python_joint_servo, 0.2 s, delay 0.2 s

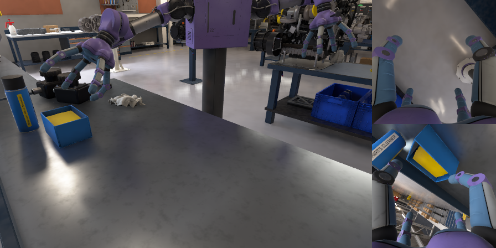R joints 10 69 99 61 -93 7, 608 -727 1085, 46 -54 -70, 84 53 14, 195, tips 0 -110 179, 63 0 179, 0 110 179, -109 0 179. L joints 7 101 133 -122 95 -45, 460 412 1132, 30 11 -95, 49 -87 5, 195, tips 0 110 179, 110 0 179, 0 -110 179, -110 0 179. Camera 1434 -569 1308, -87 23 -43, 26 97 -1
right.servo_j([0.177, 1.212, 1.720, 1.066, -1.629, 0.117])
right.gripper.move(0.195)
right.move_thumb(0.000, -0.110, 0.179)
right.move_index(0.063, 0.000, 0.179)
right.move_middle(0.000, 0.110, 0.179)
right.move_ring(-0.109, 0.000, 0.179)
left.servo_j([0.127, 1.764, 2.318, -2.132, 1.660, -0.787])
left.gripper.move(0.195)
left.move_thumb(0.000, 0.110, 0.179)
left.move_index(0.110, 0.000, 0.179)
left.move_middle(0.000, -0.110, 0.179)
left.move_ring(-0.110, 0.000, 0.179)

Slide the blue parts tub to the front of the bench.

right.servo_j([0.250, 1.162, 1.663, 1.204, -1.905, 0.134])
right.move_middle(0.000, 0.109, 0.179)
left.servo_j([0.126, 1.765, 2.318, -2.130, 1.658, -0.786])
